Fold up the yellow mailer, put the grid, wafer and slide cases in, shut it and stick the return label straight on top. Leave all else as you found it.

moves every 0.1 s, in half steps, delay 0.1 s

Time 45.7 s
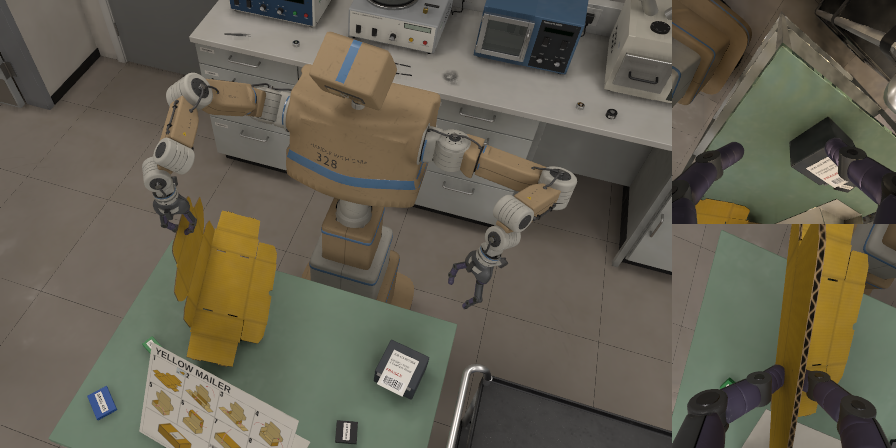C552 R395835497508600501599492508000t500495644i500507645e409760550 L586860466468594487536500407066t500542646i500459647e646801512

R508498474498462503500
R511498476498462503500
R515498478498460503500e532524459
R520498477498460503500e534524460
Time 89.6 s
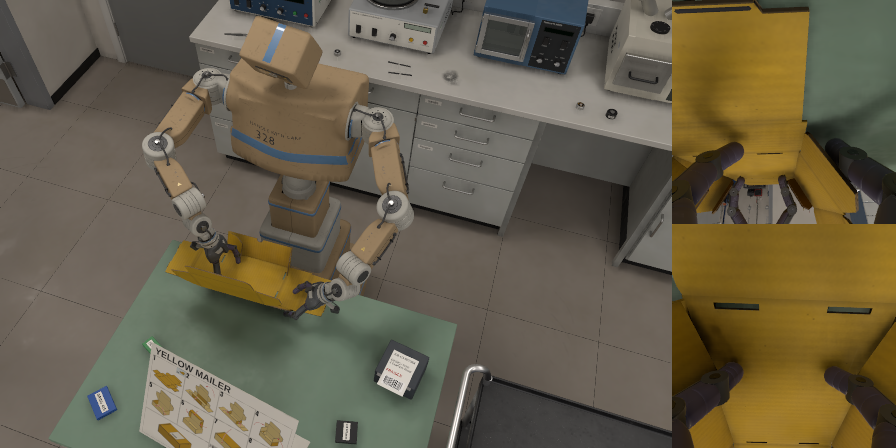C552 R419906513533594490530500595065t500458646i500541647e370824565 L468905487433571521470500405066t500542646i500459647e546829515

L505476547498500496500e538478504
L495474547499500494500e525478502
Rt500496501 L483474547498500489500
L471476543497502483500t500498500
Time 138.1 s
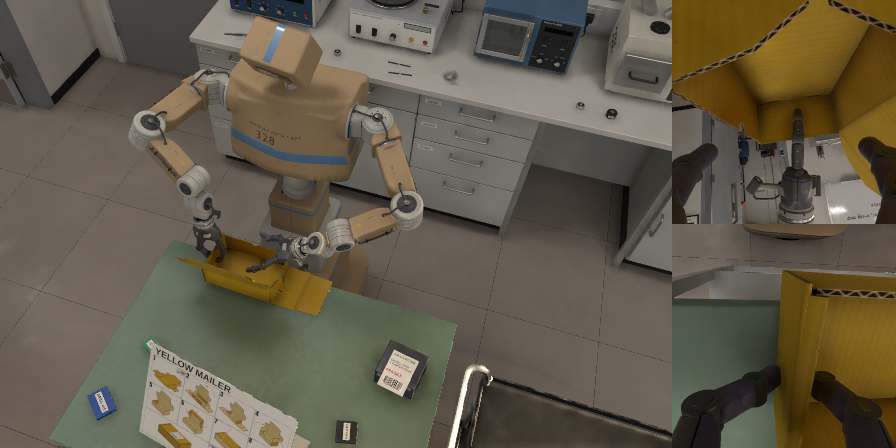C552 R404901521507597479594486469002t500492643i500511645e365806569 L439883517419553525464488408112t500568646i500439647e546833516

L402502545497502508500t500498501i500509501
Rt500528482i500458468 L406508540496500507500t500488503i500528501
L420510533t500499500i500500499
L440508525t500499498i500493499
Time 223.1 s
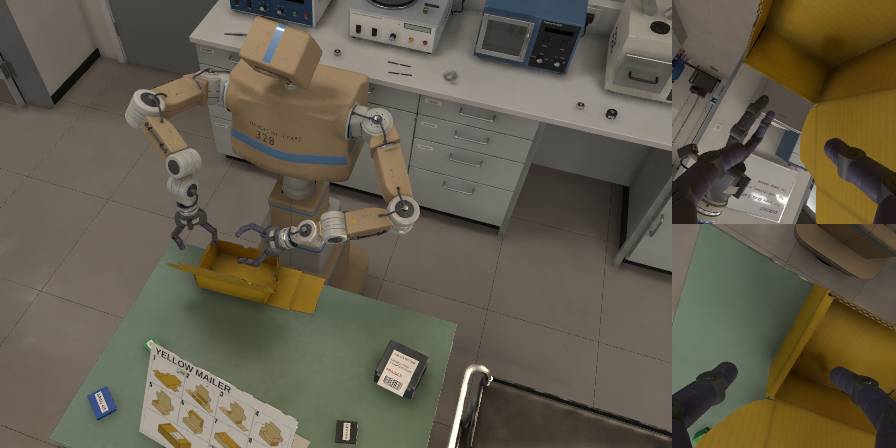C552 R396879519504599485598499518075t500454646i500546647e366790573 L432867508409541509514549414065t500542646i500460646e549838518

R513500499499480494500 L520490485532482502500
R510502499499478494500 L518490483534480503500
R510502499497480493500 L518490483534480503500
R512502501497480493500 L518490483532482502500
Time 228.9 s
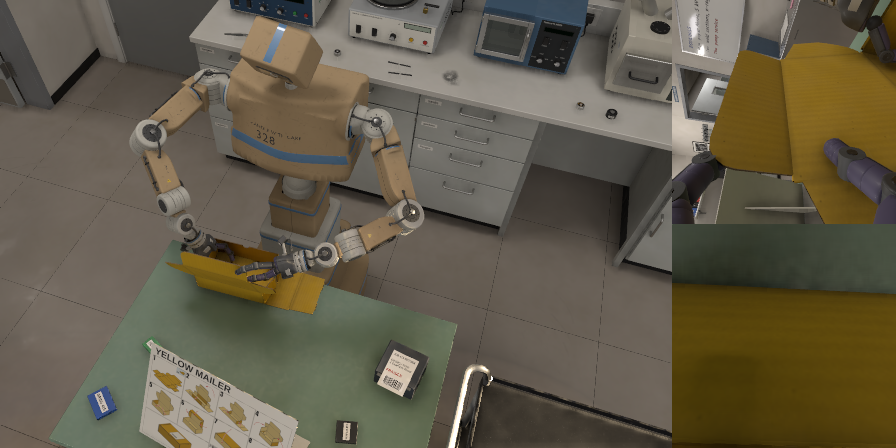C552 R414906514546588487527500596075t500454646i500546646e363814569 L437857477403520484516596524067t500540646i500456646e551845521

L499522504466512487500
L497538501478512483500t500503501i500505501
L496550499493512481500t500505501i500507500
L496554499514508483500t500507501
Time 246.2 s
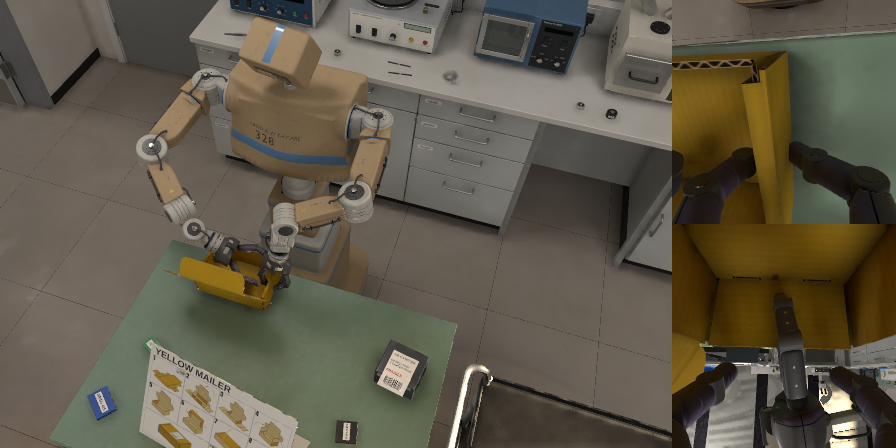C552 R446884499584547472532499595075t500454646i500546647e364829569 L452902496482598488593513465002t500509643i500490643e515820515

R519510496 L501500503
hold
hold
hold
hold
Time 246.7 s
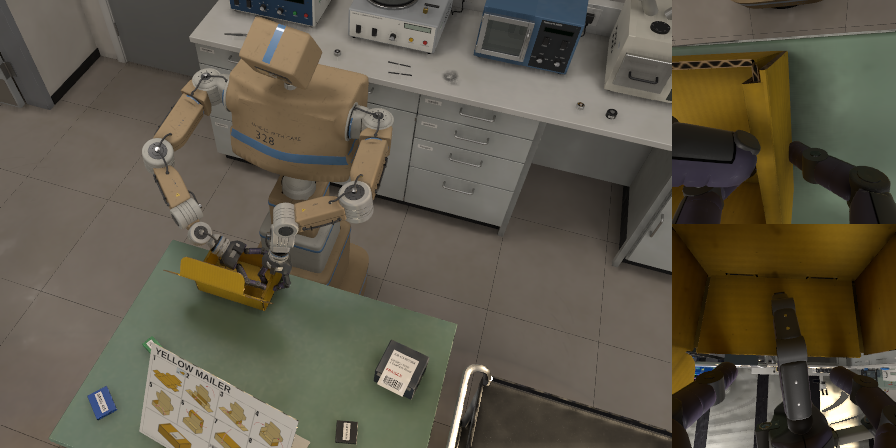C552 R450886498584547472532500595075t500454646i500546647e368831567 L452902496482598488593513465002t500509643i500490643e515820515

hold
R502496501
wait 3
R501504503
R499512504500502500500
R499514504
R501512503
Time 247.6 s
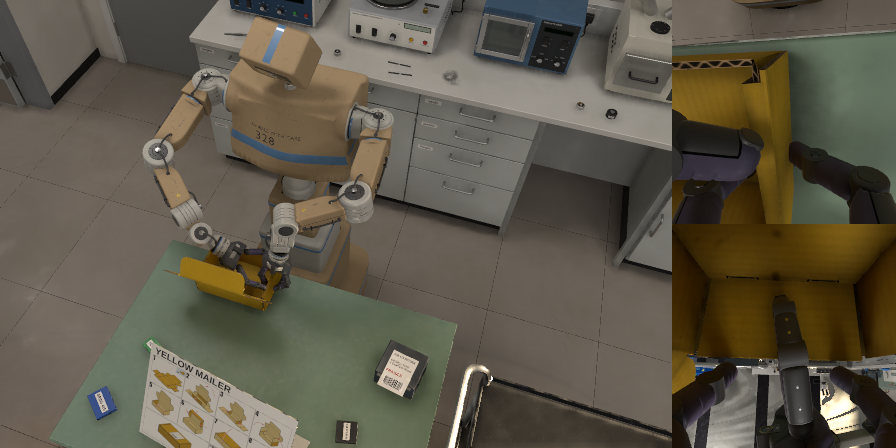C552 R450888498583547471533500594075t500454646i500546647e368832568 L452902496482598488593513465002t500509643i500490643e515820515

R501514503
R501518503t500499500
R499522504
R499526504t500498501
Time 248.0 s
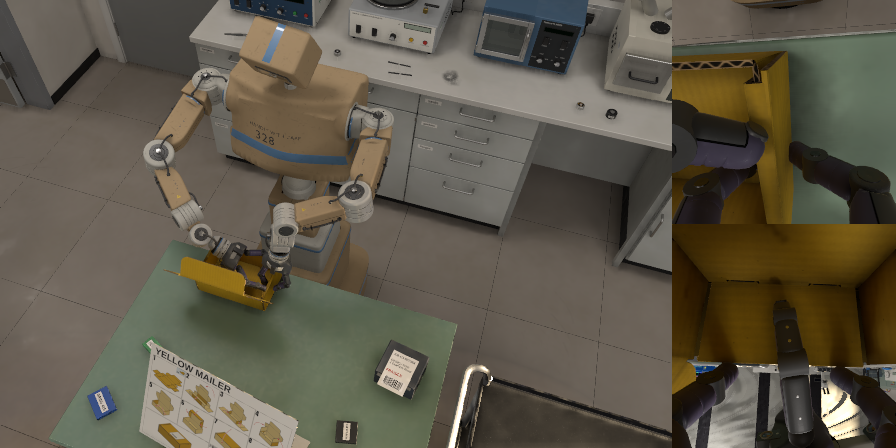C552 R450888498584546470533501594074t500455646i500546647e368833568 L452902496482598488593513465002t500509643i500490643e515820515

R499526504502500504500
hold
R498526506t500497500
Ri500499500
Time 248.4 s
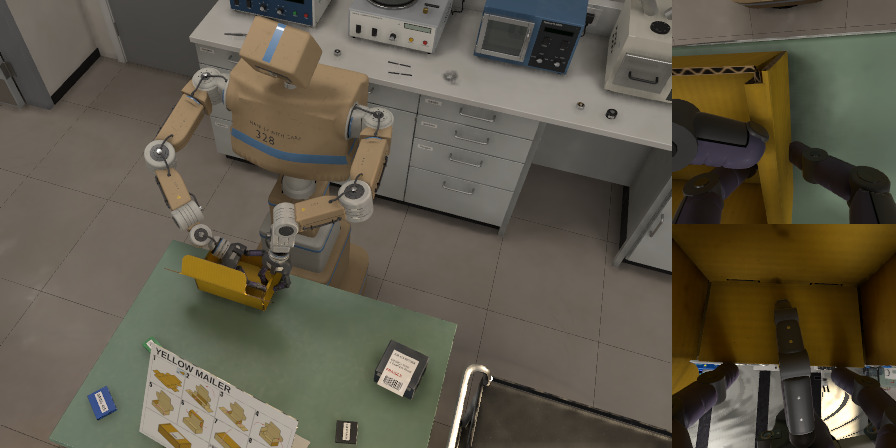C552 R450888497584545470533501594075t500455646i500547646e369834568 L452902496482598488593513465002t500509643i500490643e515820515

Lt500475485i500533479
Rt500496500 Lt500480489i500526486
Lt500484493i500520491
Ri500499501 L501502503498500496500t500487494i500516493
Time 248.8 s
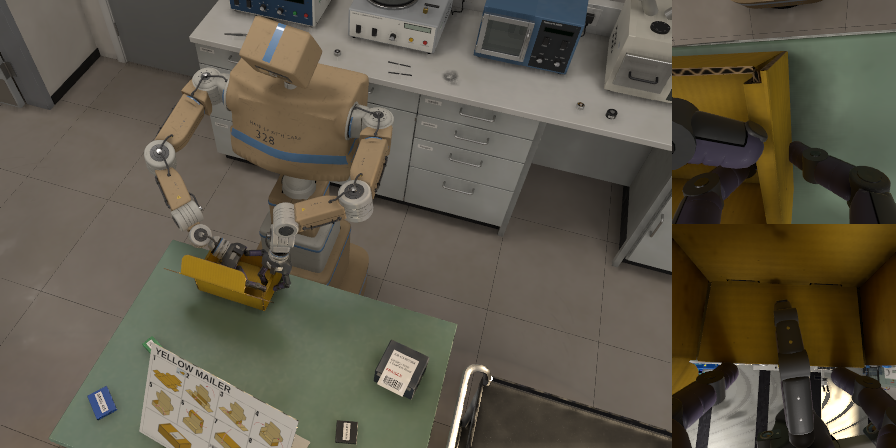C552 R450888498584544470533501594075t500454646i500546646e369834568 L452902496482598488593513465003t500509643i500490643e515820515

L501504503497500491500t500489496i500513495
L498506503497500486500t500490496i500511496
L498506503496500485500t500491496i500510496
R499526504 L499508504496500485500t500492497i500508497e454490515
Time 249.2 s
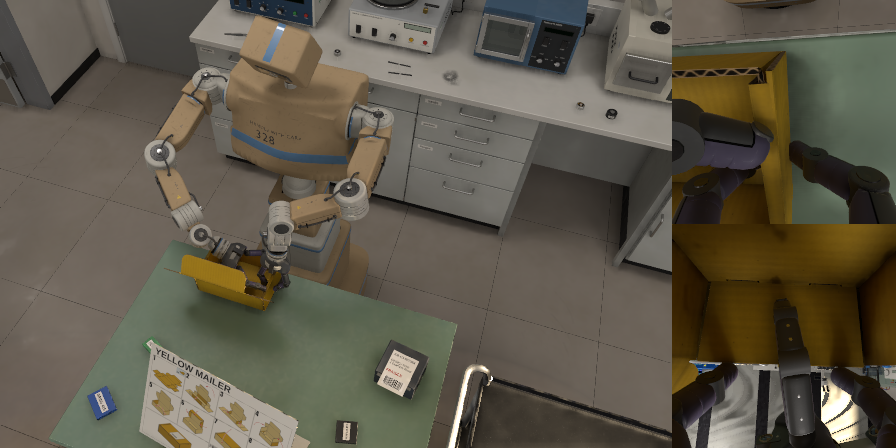C552 R450888498584545470533501594075t500454646i500546646e369834568 L452902496489598486594506465004t500510644i500489644e509819517

Rt500496500i500499501 L499508504495500487500e457490514
Rt500495501 L499506504496500488500t500493497i500507497e463490516
L501506503497500491500i500507498
hold
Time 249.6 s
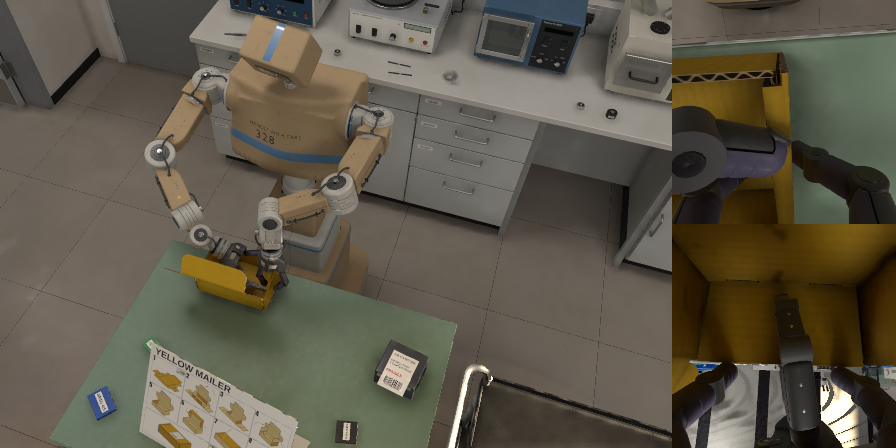C552 R450888498585544470533501594075t500454646i500546646e369834568 L452903496498598483594496465004t500510644i500489643e502817520

Ri500499501 L501506503e489492505
Li500507498e492494502
Lt500494498
Rt500495500
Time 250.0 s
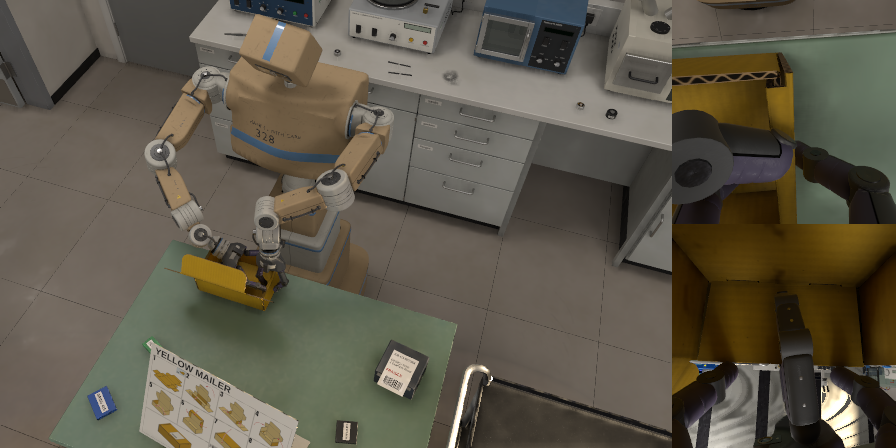C552 R450888498584544470533501594075t500454646i500546646e369834568 L452904496499598482594495466004t500510644i500488644e501815521

Rt500495500
R499524504 Lt500492497i500508497
R499516504
R499508504
R501500503t500495499i500500501 L501500503
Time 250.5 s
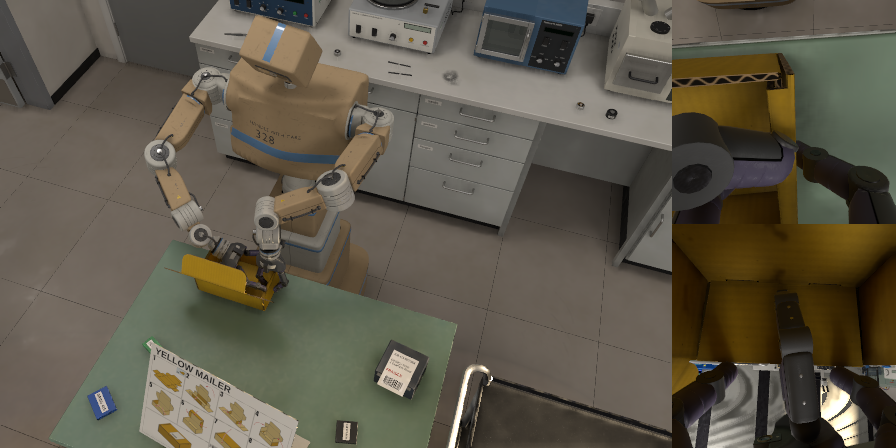C552 R450888498584545471533501594075t500454646i500545647e369833568 L452904496499598482594495466004t500510644i500489644e501816521

R501492503 L501498503
R499486502 Le493488503
R499482504t500499500 L501496503
Rt500503500i500500499
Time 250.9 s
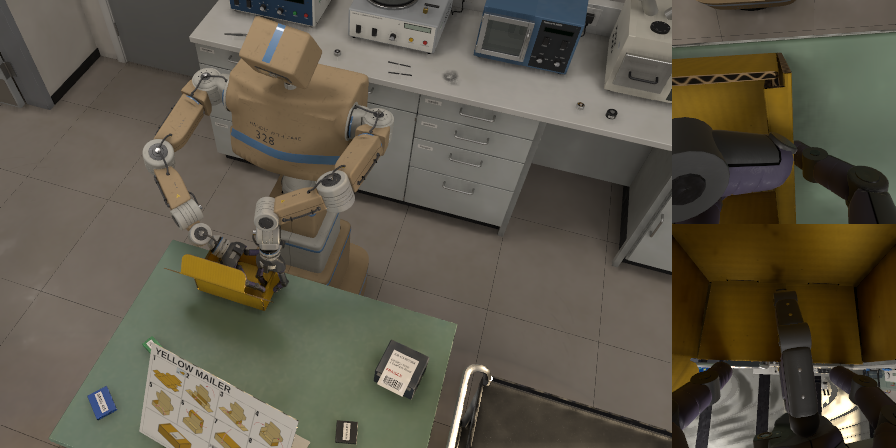C552 R449887498583547471533500594080t500449646i500546648e368831568 L452904496499598482594495465005t500509644i500488644e501813521

Rt500504500
R501496503
hold
hold
Li500510497
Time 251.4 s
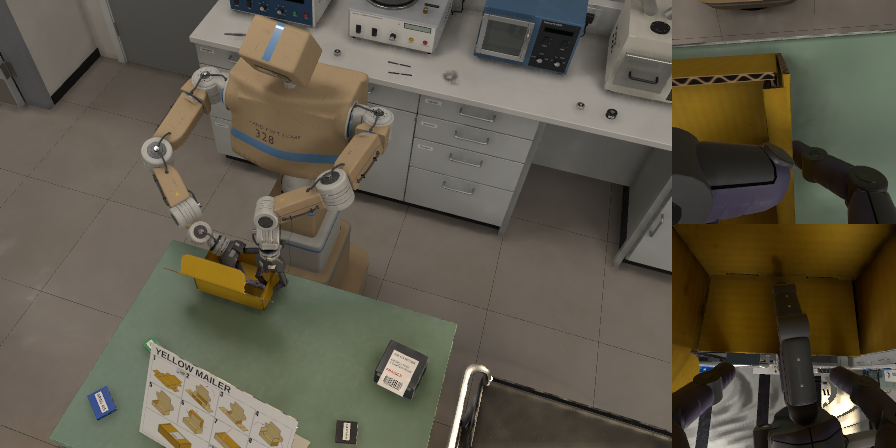C552 R449886498583547471533500594076t500453646i500546647e368831568 L452904496499598482594495465005t500509644i500488645e501813521

L502498504
L505498503
hold
L505498503
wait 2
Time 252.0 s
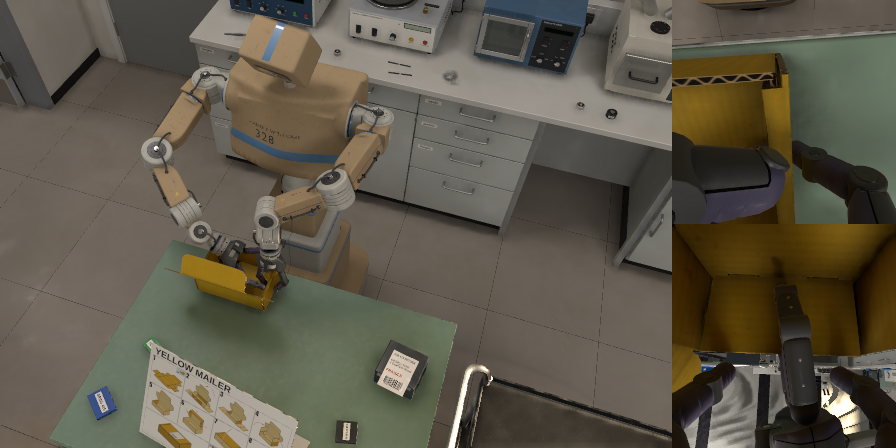C552 R449886498583547471533500594076t500453646i500546647e368831568 L453903496499598482594495465005t500509644i500488645e501813520

R491490506 Lt500496499i500506498
R482480509 Lt500499500i500501500
R472474513 Lt500502500i500498500
R469472513 Lt500504500i500496500
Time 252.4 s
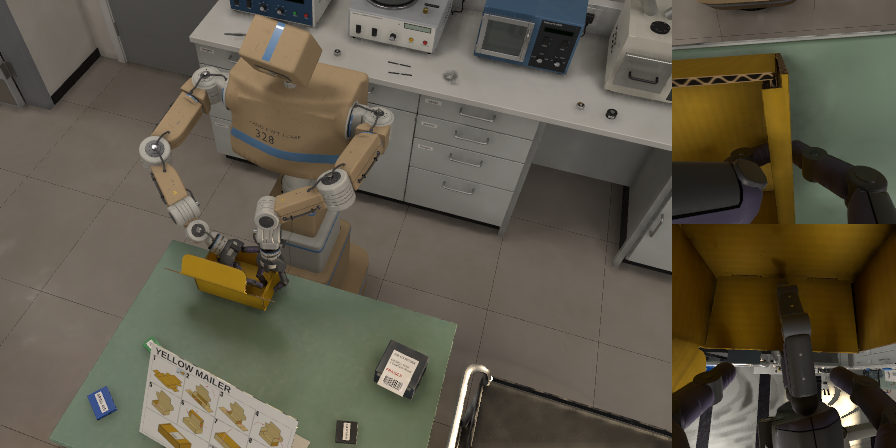C552 R447884499583547471533500594076t500453646i500546647e364829570 L453903497499598482594495465006t500510645i500487645e501813520

R466468515 L501484503t500512500i500490500
R463464516 L501468503t500517501i500485501e497480505
R460462516 L503456502i500489501e497464505
R460466516 L506450502e496458507
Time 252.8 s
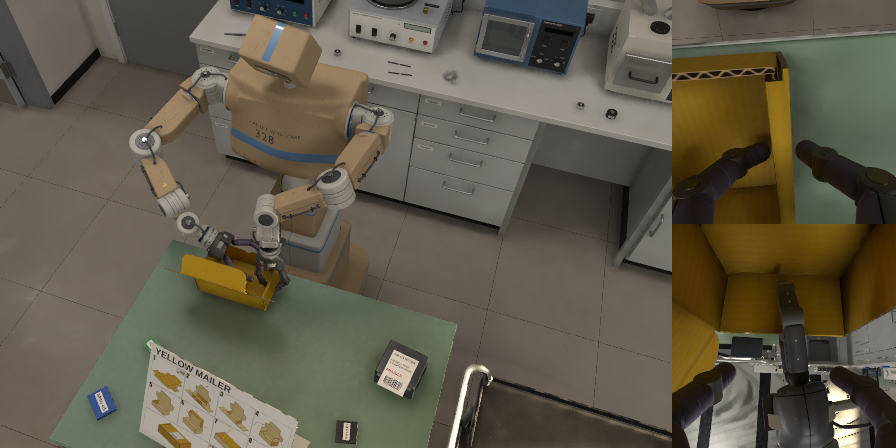C552 R439878502583547470533500594076t500453646i500546647e356825574 L452900497499598482594495465031t500524645i500476646e502809521

R476474510 L507438500e500448507
L509436501e504450508
L517430497
L529432493e520448506
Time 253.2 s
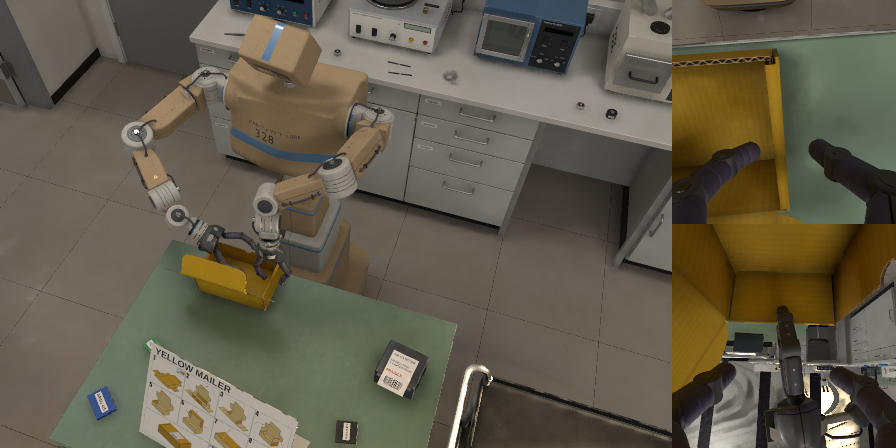C552 R434874503583547471533500594076t500453646i500546647e354822575 L453889496499598482594495465039t500528645i500473646e503801522

L547434488t500500501e537446503
L558442486
L543466490
hold
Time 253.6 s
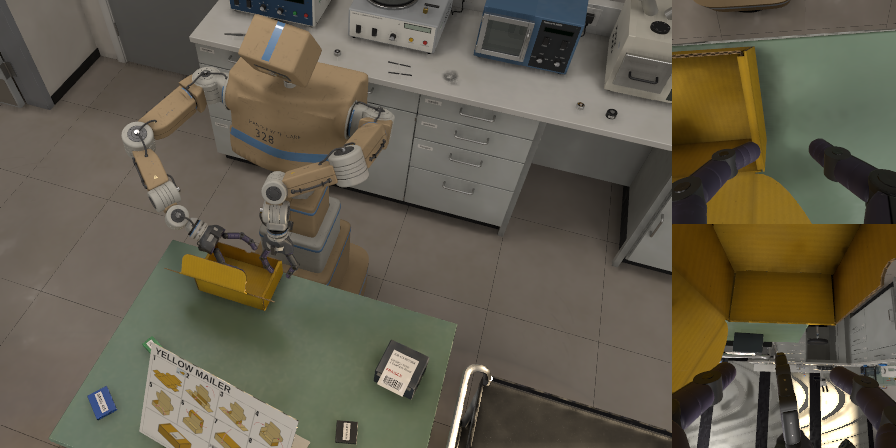C552 R434874503583547471533500594076t500453646i500546647e354822575 L461876494498598482594495465039t500528646i500473646e511790522

hold
hold
R504496515t500494500i500507500 L536496490
R510496528t500489500i500512500 L572496479
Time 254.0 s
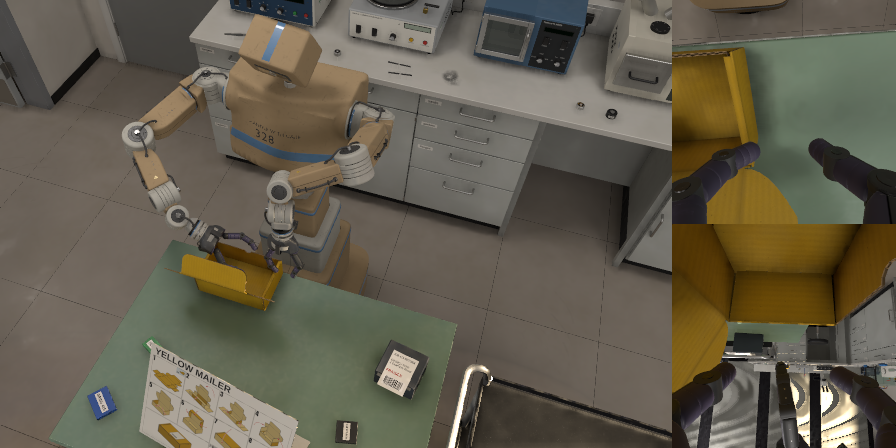C552 R434874503583547471533500594076t500453646i500546647e354822576 L463875493499598482594495465039t500528646i500473646e515789521

R513498535 L593498473
R514498533i500507500 L594500474
R511498534 L593498473
R513498535 L587496474e564496502
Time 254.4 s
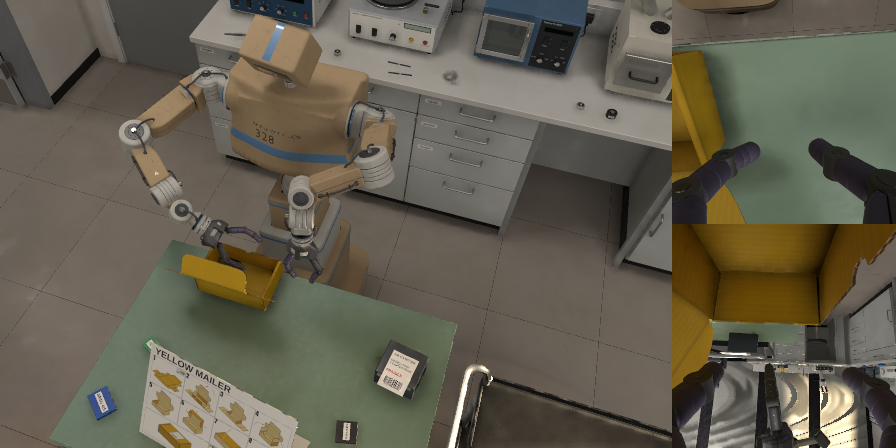C552 R437874510583547470533500594098t500442646i500557647e350822579 L482875487498598482594495465039t500528646i500473646e532789519

R511498534 L587498474
R511496534 L587498474
R511496534 L590496474
R509498533 L584496475
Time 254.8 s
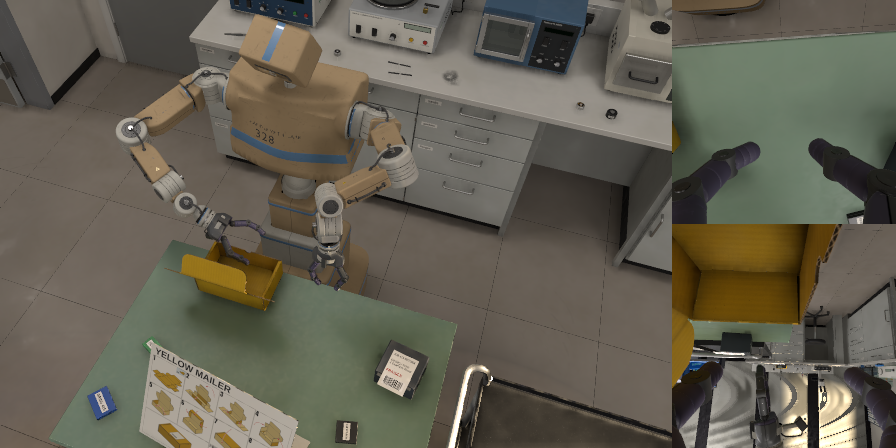C552 R439874516583547470533500594099t500442646i500558647e348823581 L500875480498598482594495465039t500528646i500473646e546789520

R506498523 L553498485
L519498496
hold
R499498502
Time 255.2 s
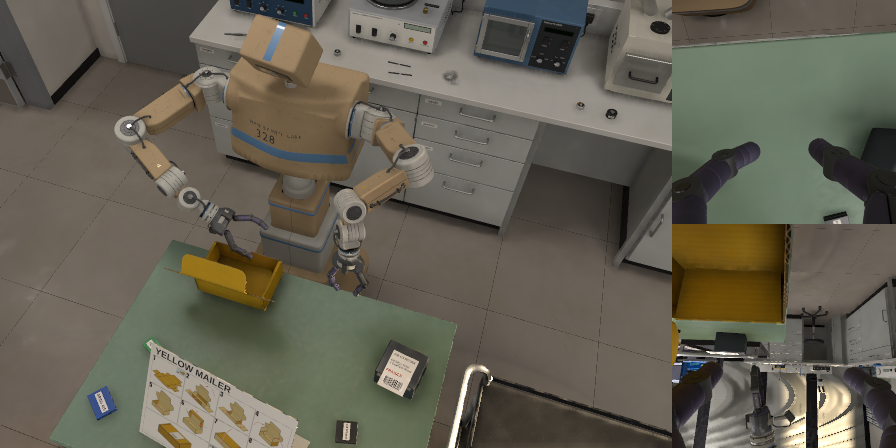C552 R440874520583547471533500594099t500442646i500558647e347823582 L509875477498598482594495465039t500528646i500473646e551790521

hold
hold
L498496503
hold
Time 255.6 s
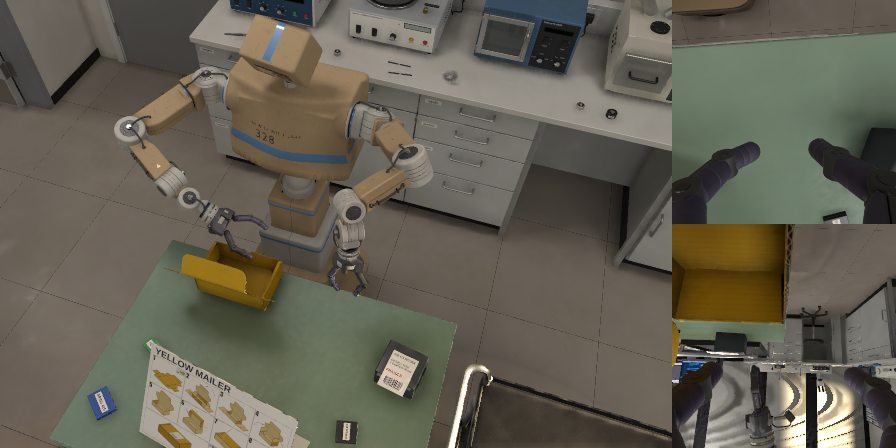C552 R440874520583547471533500594099t500442646i500558647e347823582 L509875477499598482594495465039t500528646i500473646e551789521

L498496503
hold
hold
B500499502
B499498506
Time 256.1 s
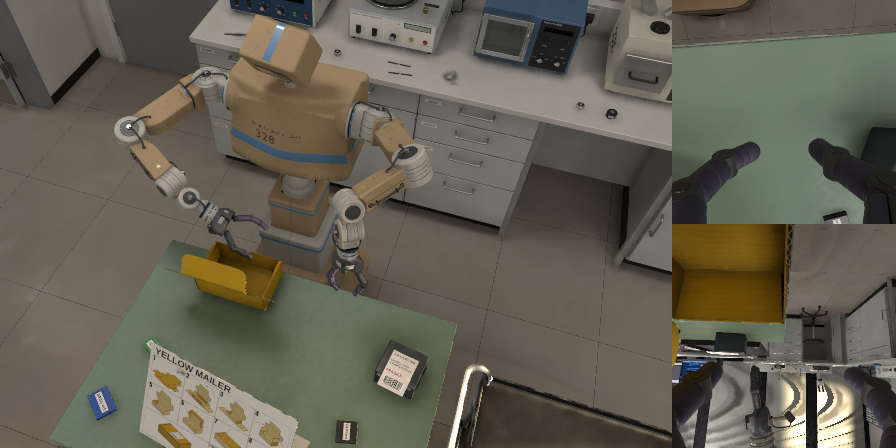C552 R440874520583547471533500594099t500442646i500558647e347823582 L509875477499598482594495466039t500528646i500473646e551789521

B497495513
B496492520
B494489527
B493486535
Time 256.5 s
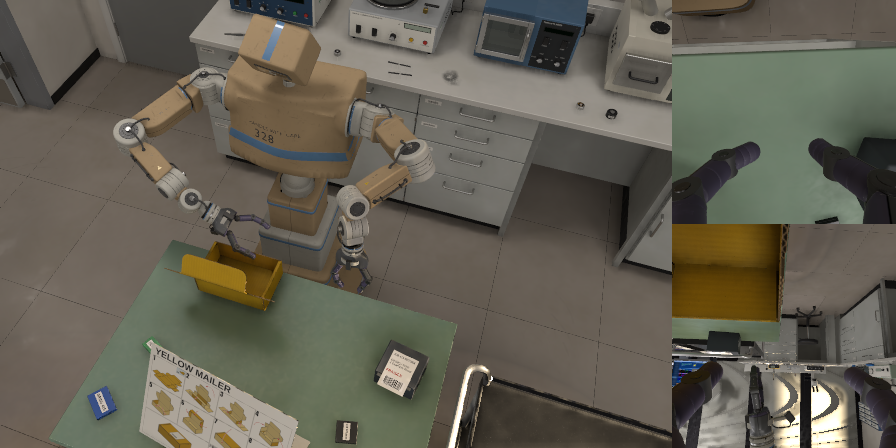C552 R443874521585547475528500596099t500442646i500558647e346823578 L514875482500598482595495471039t500528646i500473646e554789528

B492483542
B491481548
B489478553
B488475560
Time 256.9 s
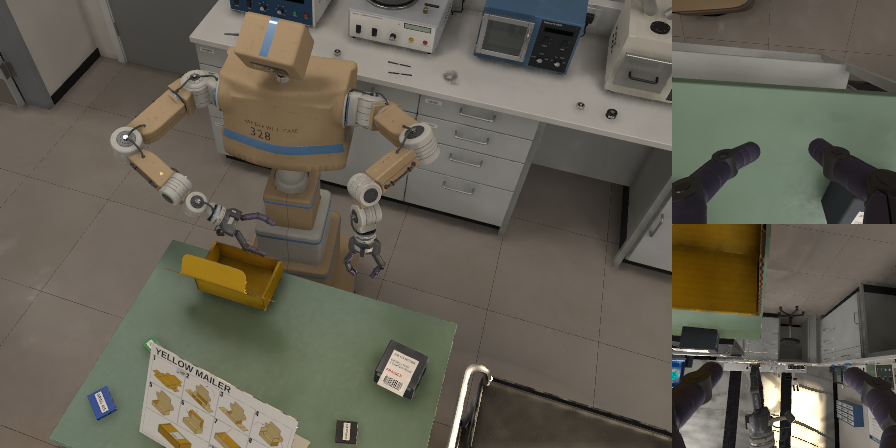C552 R450874524587547487515500599099t500442646i500558647e346823568 L525875495502598482599495483039t500528646i500473646e558789546

B488473566
B487471571
B486470574
B485468579
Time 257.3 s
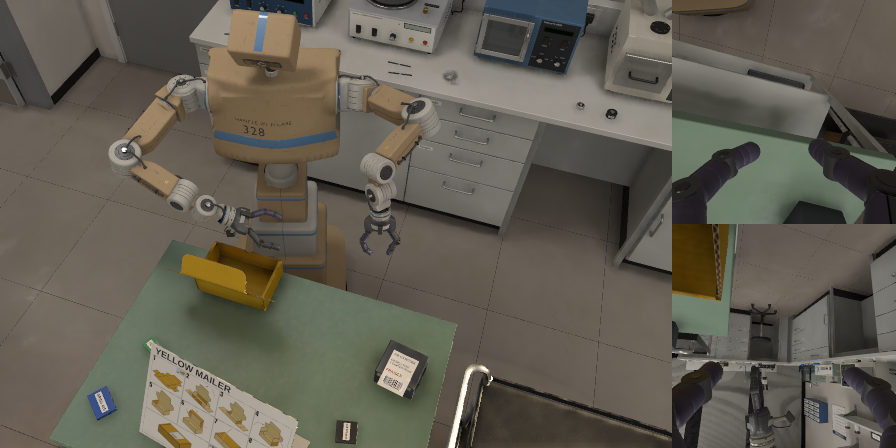C552 R458874531588547505495500600099t500442646i500558647e348823553 L538875517505598483600495503039t500528646i500473646e560789574

B485467581
B485466583
B485464586
B484463588
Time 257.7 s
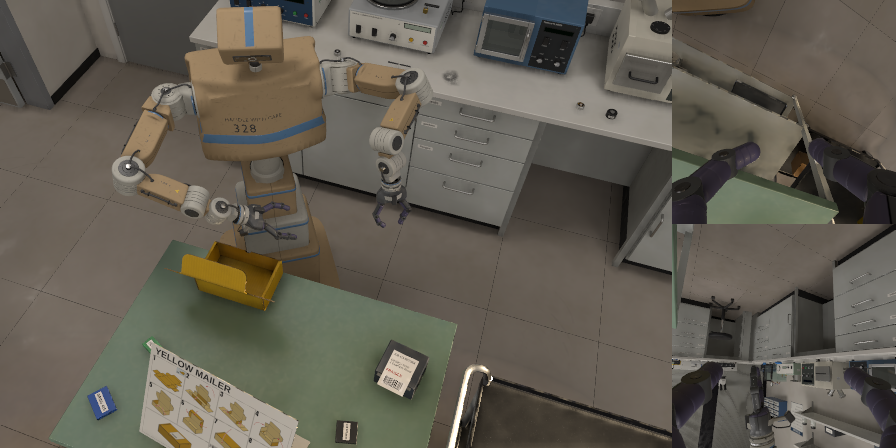C552 R467874541585547525472500596099t500442646i500558647e354823537 L547875546509598485596495527039t500528646i500473646e556789606

B484463591
B484464589
B484464588
L497498501501500498500 B484464587
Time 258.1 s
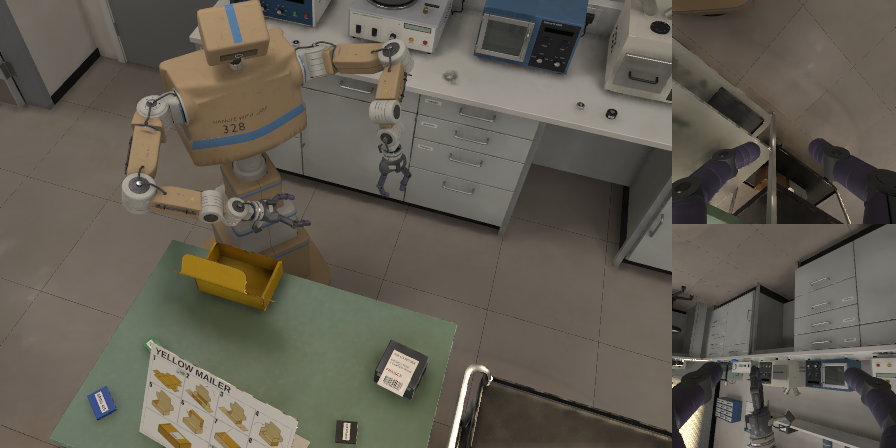C552 R472874552577547544450500587099t500442646i500558647e362823524 L549875575512598487588495548039t500528646i500473646e546789632

B484464586
B485465584
B485466582
B486468578
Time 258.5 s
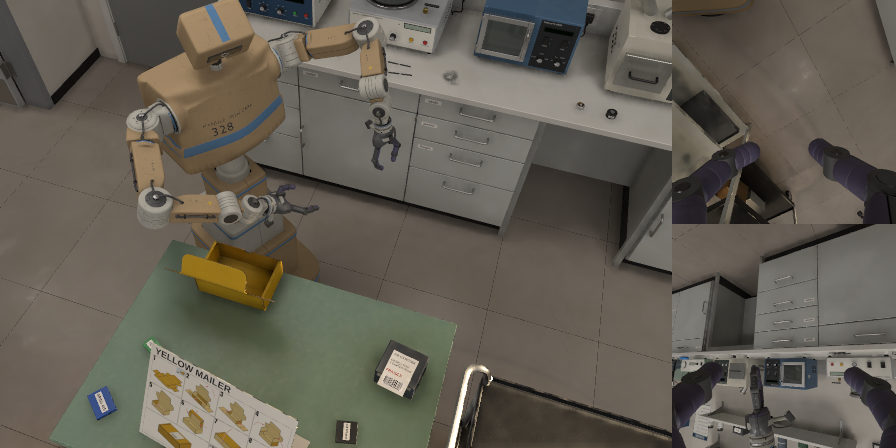C552 R475874566562547563429500570099t500442646i500558647e379823508 L543875610516598492571494570039t500528646i500473646e521789666

B486470574
B487472570
B487472567
B489475560
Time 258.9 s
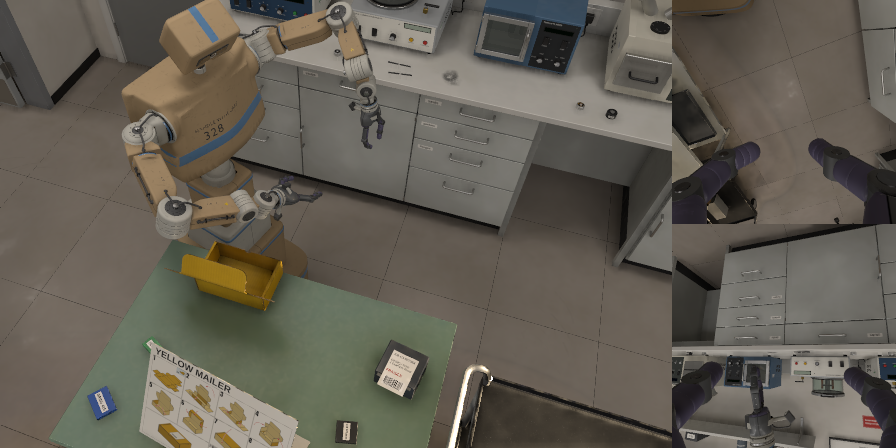C552 R475874577548547574416500554099t500442646i500558647e393823501 L532875634517598495556495583039t500528646i500473646e500789685

B489477556
B490480549
B492483543
B493486536
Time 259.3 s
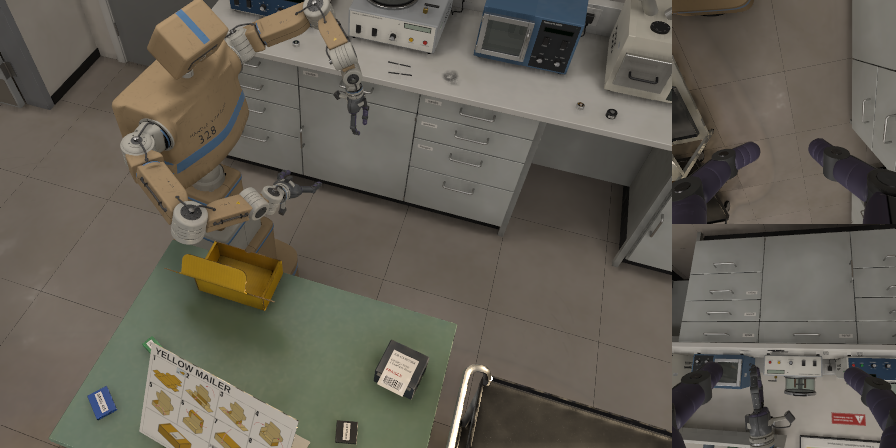C552 R473874585536547580409500541099t500442646i500558647e403823498 L522875649518598498543494590039t500528646i500473646e482789695

B494488529
B495491522
B497494515
B499497507
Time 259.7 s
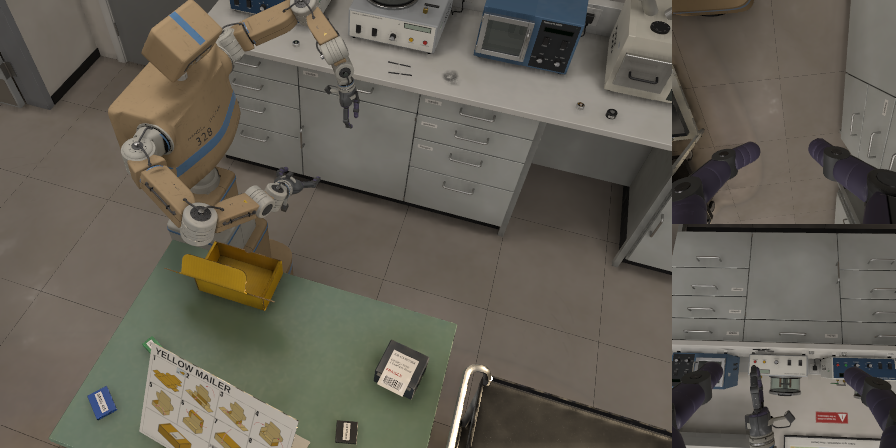C552 R472874588531547583406500535099t500442646i500558647e407823497 L516875656518598499537494593039t500528646i500473646e475789698

hold
hold
hold
hold
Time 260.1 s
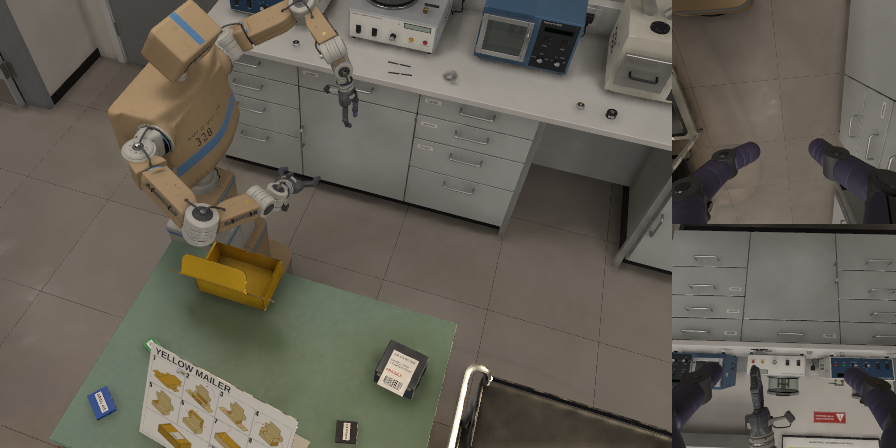C552 R473874589531547583406500535099t500442646i500558647e408823497 L516875656518598499536494593039t500528646i500473646e473789699

hold
hold
R502492461487502491500
R506488420475504483500
R506482398468504479500
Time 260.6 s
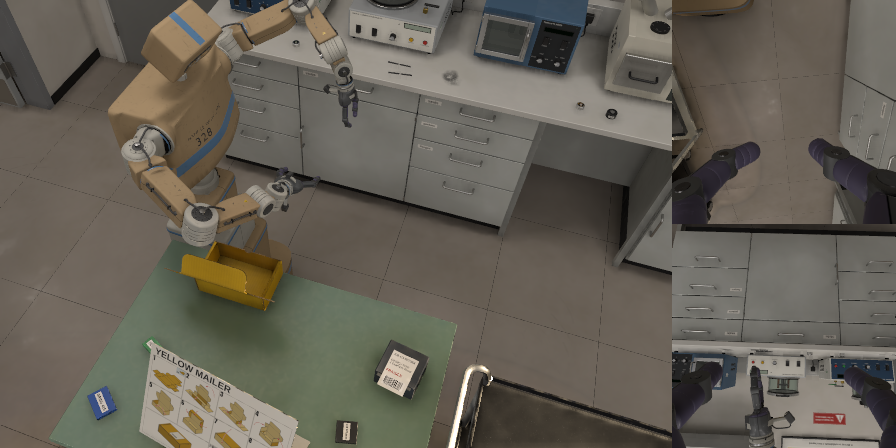C552 R473874584534550580407506536099t500442646i500558647e405819493 L516875656518598499536494593039t500528646i500473646e473789699

R505482395466502479500
R505478395465504481500
R502478397465504484500
R497474394465504484500e457454481
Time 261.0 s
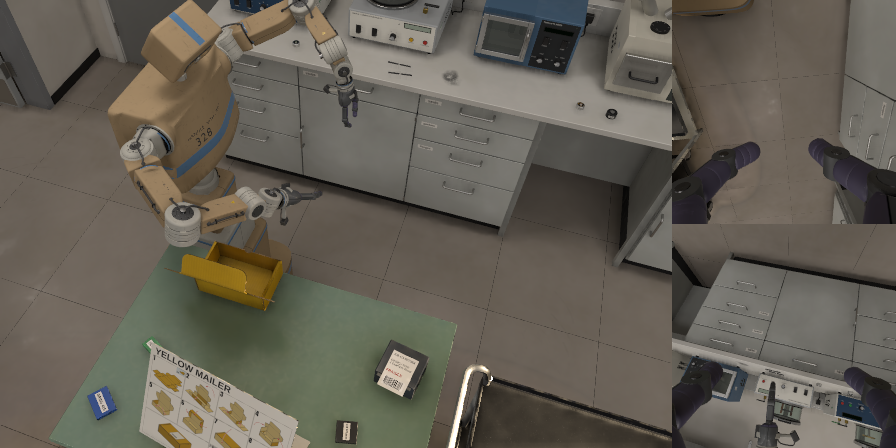C552 R475871564542561567410525535099t500442646i500558647e398813489 L516875656518598499536494593039t500528646i500473646e473789699

R494472397465504484500e455456482
R493468396465504484500e453462483
R489468398467506485500e454472486
R489464398467506488500
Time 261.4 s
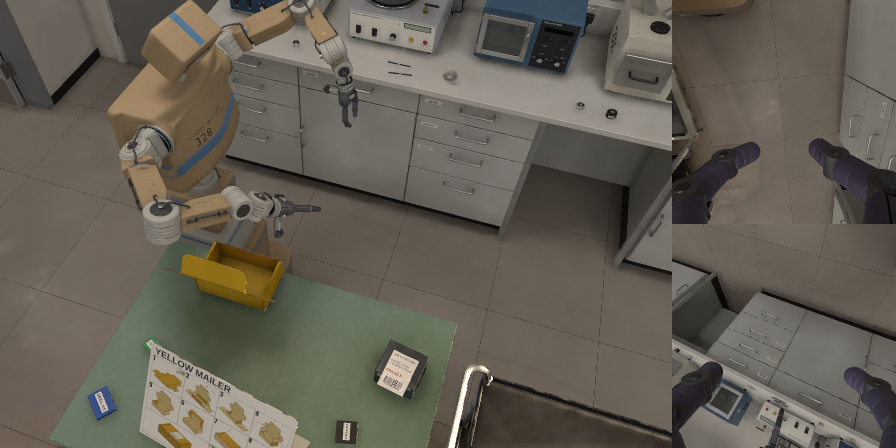C552 R474866542552570550415543529099t500442646i500558647e388804484 L516875656518598499536494593039t500528646i500473646e473789699

R485464401467506488500
R484460398467508488500
R480460400469510489500
R479458402469510489500
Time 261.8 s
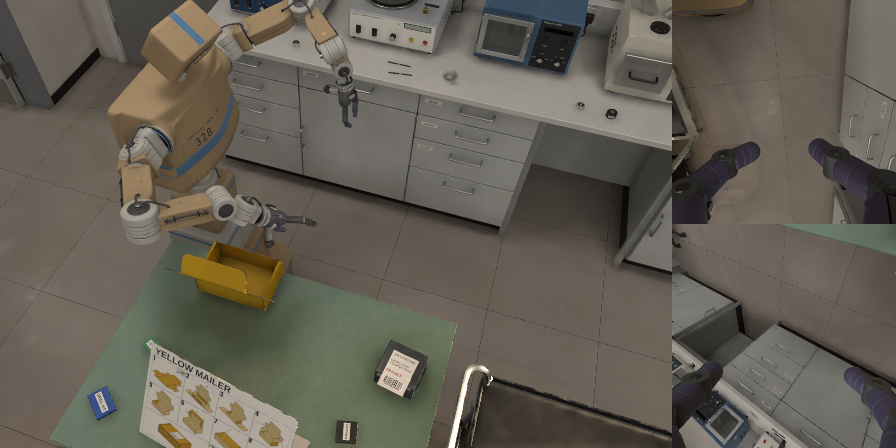C552 R471858518562573528421558521099t500442646i500558647e374800481 L516875656518598499536494593039t500528646i500473646e473789699

R478458403468510490500
R477456405470510492500e462486499
R474454406471512493500
R472454406472514491500
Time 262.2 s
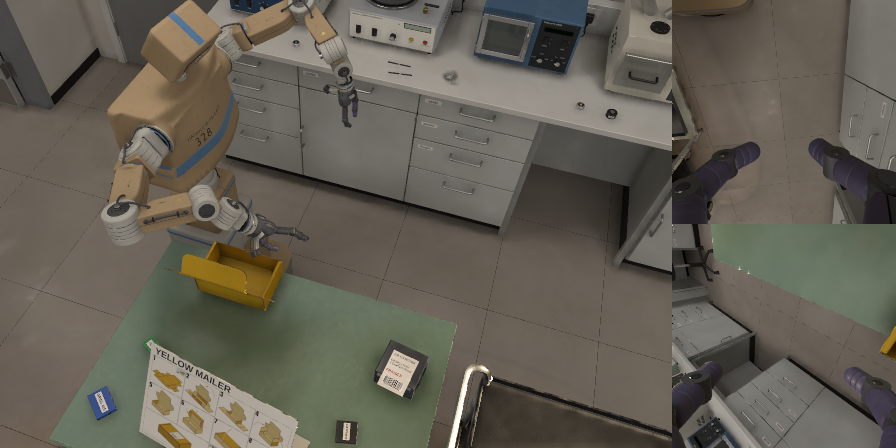C552 R466850497568573508427567513099t500442646i500558647e364798480 L516875656518598499536494593039t500528646i500473646e473789699

R470454408474514492500
R468454408476516493500
R466454407475516495500
R462452409475518495500
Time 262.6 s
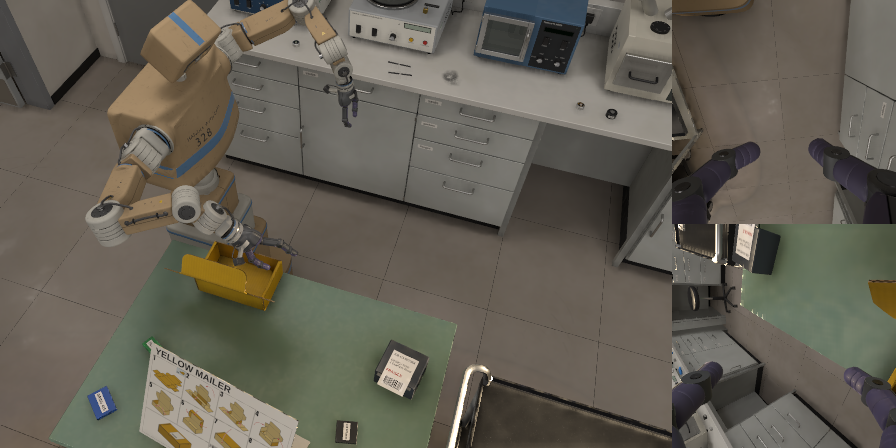C552 R460841477572569489432573507099t500442646i500558647e356800479 L516875656518598499536494593039t500528646i500473646e473789699

R459452410477520494500
R457454413479520495500
R455456412479520495500
R454458414481522497500
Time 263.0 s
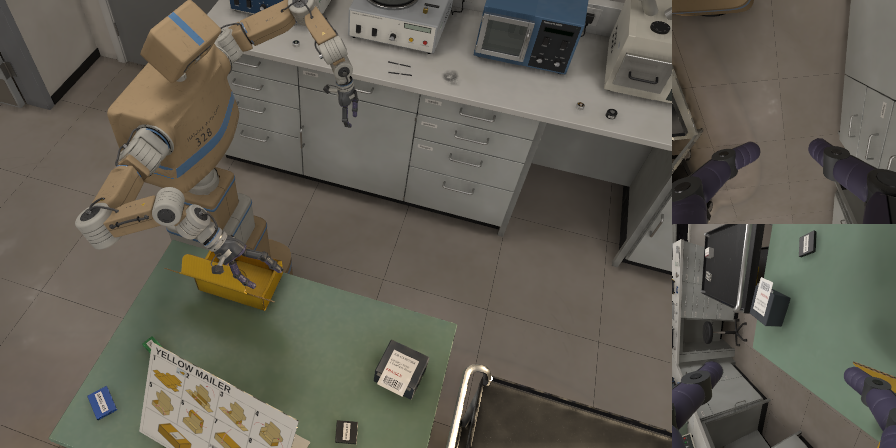C552 R452832458571563469435576504099t500442646i500558647e350803479 L516875656518598499536494593039t500528646i500473646e473789699

R450458413481522497500
R446460415483524496500
R443464416485524497500
R440468417488526499500
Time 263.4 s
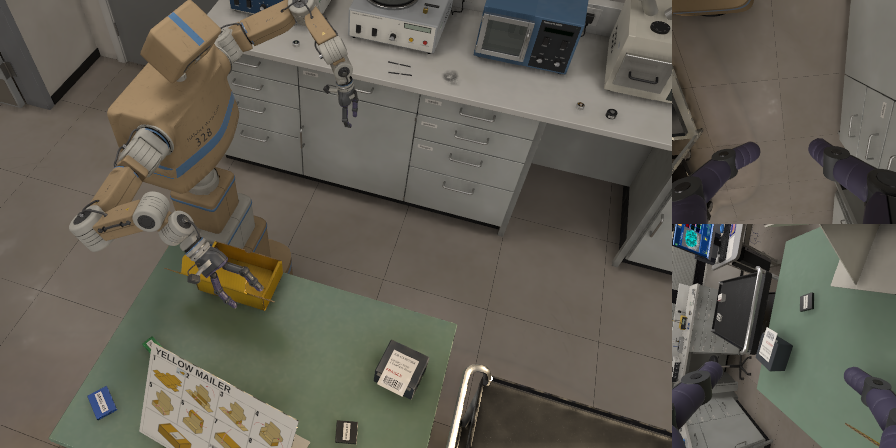C552 R441825439567557452437578505099t500442646i500558647e346806480 L516875656518598499536494593039t500528646i500473646e473789699

R438470417488528499500
R434476419490528501500
R431480420490528501500
R427486422493530503500
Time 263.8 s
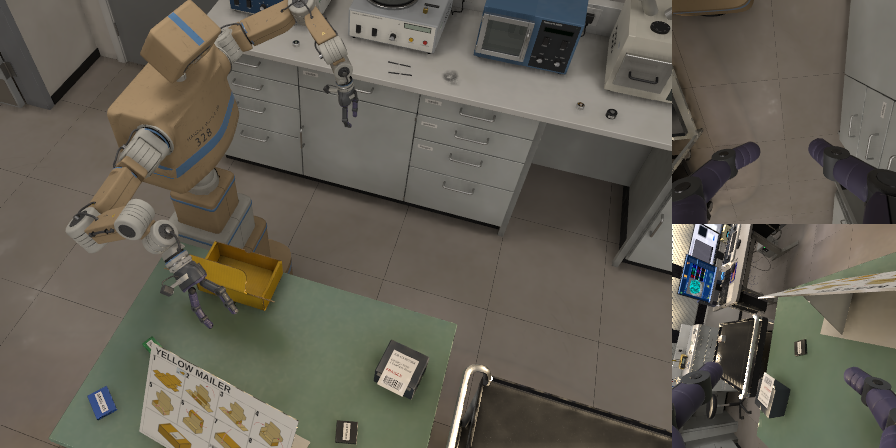C552 R428820421557553437439578511099t500442646i500558647e344808480 L516875656518598499536494593039t500528646i500473646e474789699

R423490424495532504500
R421498428497532505500
R420506432498532506500
R417514437501532506500
